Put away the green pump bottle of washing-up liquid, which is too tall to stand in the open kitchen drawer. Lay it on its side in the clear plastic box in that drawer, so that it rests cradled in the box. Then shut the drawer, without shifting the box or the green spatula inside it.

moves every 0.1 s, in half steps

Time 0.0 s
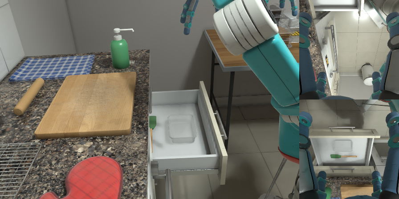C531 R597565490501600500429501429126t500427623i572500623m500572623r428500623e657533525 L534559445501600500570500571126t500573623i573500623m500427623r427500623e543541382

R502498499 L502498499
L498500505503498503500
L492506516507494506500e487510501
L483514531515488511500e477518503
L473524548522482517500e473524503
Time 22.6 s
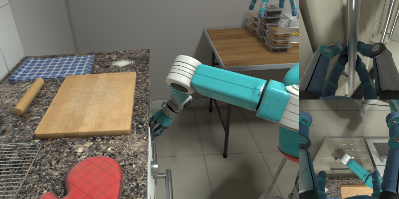C531 R597565490501600500429501429126t500427623i572500623m500572623r428500623e657533525 L489690495438579500555544571033t500529628i519500627m500482627r479500628e521596444

L506478500t500557498i562500500m500438501r438500499
L517476499t500533493i547500493m500453493r455500491
L518460497t500512496i541500489m500460489r481500494
L529450497i536500487m500464487
L550446496i528500487m500472487
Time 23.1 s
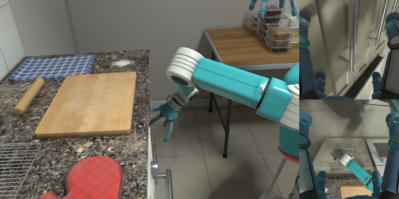C531 R597565490501600500429501429126t500427623i572500623m500572623r428500623e657533526 L496682495438579500555543571126t500573623i580500620m500421620r427500623e522590443

L571452498i510500494m500493496
L571458498i493500504m500507504
L563464500i488500507m500511506r501500500
L551472498i489500506m500509505
L539476499
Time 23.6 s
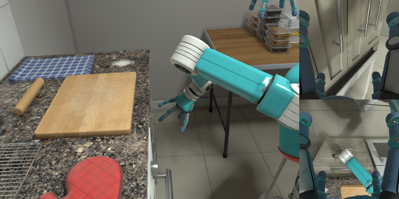C531 R597565490501600500429501429126t500427623i572500623m500572623r428500623e657533526 L512673495438579500556543571126t500573623i575500623m500425622r428500623e525581445

L526484500i497500501m500503501
L517488499
hold
hold
hold
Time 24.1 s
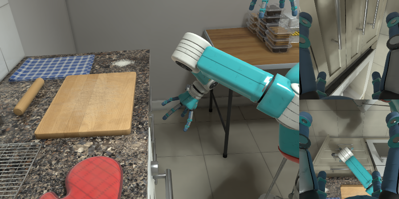C531 R597565490501600500429501429126t500427623i572500623m500572623r428500623e657533526 L515671495438579500555543571126t500573623i573500623m500427623r428500623e526580446

hold
hold
hold
hold
hold
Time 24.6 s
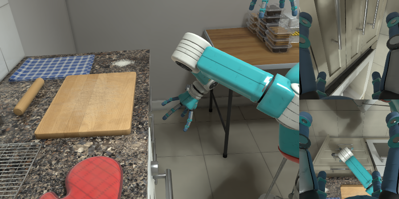C531 R597565490501600500429501429126t500427623i572500623m500572623r428500623e657533525 L515671495438579500556543571126t500573623i573500623m500427623r428500623e526580446

L502496499
done
